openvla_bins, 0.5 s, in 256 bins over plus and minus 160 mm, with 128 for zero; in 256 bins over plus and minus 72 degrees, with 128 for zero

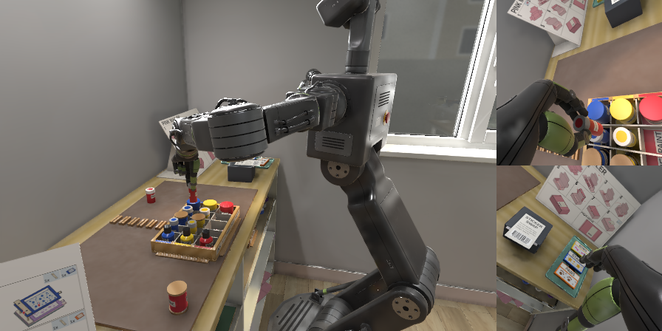R 193 -213 1376, 1 94 33, -97 -7 22, 96, tips 15 -12 123, 21 106 124, 4 106 125, -13 107 122, -28 104 102. L -174 59 906, -1 95 32, 30 31 -90, 18, tips 15 -31 124, 24 -63 125, 6 -64 125, -10 -42 56, -22 -42 51. Base. Camera 1301, 0 -94 -33

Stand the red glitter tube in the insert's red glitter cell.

128 128 127 128 128 128 255 128 128 128 128 128 128 128 128 128 128 128 128 128 128 128 170 152 56 128 128 128 8 128 128 128 128 128 128 128 128 128 128 128 128 128 128 128 128 128 128
